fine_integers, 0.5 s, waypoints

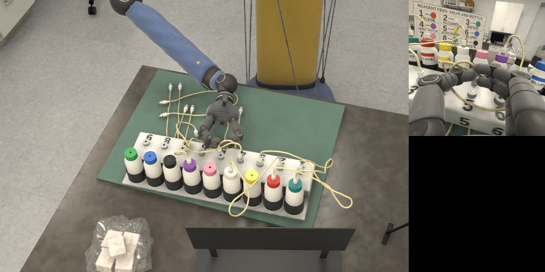R 991 -226 125, 100 -2 -6, -2 -100 9, 0, tips 0 -13 159, 15 5 159, -15 11 161. Base. Camera 2120 -38 1548, -63 -13 -77, -10 99 -8
99084,-22620,12533,22335,794,20927,0,0,-1316,15878,1517,482,15895,-1517,1065,16086,0,0,0

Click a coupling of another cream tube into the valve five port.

99322,-22446,11131,22498,792,20768,0,0,-9,15016,1517,-247,15387,-1517,-270,15356,1,-4,-3
